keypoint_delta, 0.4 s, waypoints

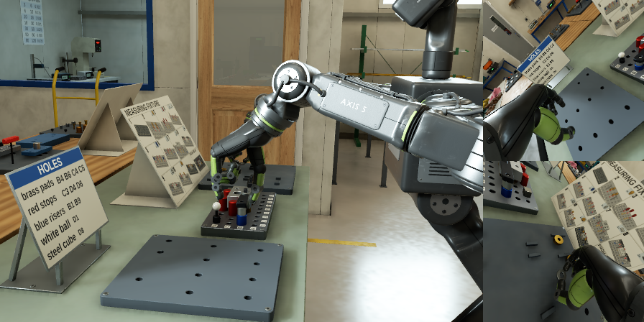R 3 372 1562, 0 100 0, -81 0 -59, 9, tips 18 29 107, 18 63 108, 7 45 63, -10 43 56, -22 41 52. L -5 243 798, 0 100 0, 95 0 -32, 28, tips 15 -17 124, 15 -77 125, 6 -43 75, -10 -40 66, -22 -39 60. Base. Camera 399, 0 22 97, 100 -2 0

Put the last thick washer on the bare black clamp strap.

R515467338494501490504501510t500505498i501493497m500500501r500499500l500500500 L500500500t500500500i500499500m500500500r500500500l500500500 B500500500
